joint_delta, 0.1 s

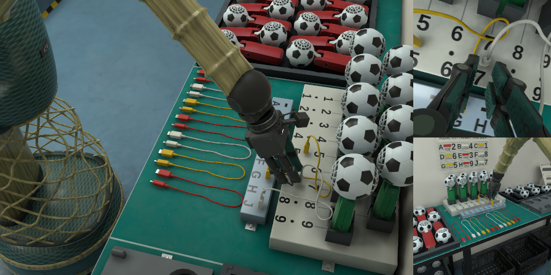R joints 137 -2 -22 93 37 -27 -30, 884 -410 86, 40 -8 -91, -19 -98 0, 21. Torso joints 517. Camera 798 -1071 889, -9 68 -73, 100 8 -5

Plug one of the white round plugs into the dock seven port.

R518475471491482417526511
